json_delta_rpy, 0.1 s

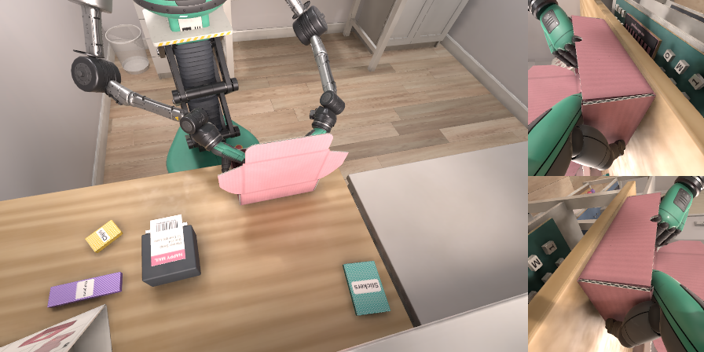R 598 -27 770, 69 -17 -70, 24 97 0, 6, tips 14 34 124, 20 54 124, 4 56 124, -13 56 122, -28 56 109. L 635 193 773, 72 -4 -69, 5 100 0, 5, tips 14 -38 123, 21 -58 124, 4 -59 124, -13 -60 121, -28 -59 109. Base. Camera 980 -136 1447, -48 24 -84, 37 93 5

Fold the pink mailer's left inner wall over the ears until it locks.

{"right": {"position": {"x": 1.4, "y": -0.5, "z": -0.4}, "grip": 0.00}, "left": {"position": {"x": 2.1, "y": -0.2, "z": 0.0}, "rotation": {"roll": -0.1, "pitch": 0.1, "yaw": -0.2}, "grip": 0.00}}
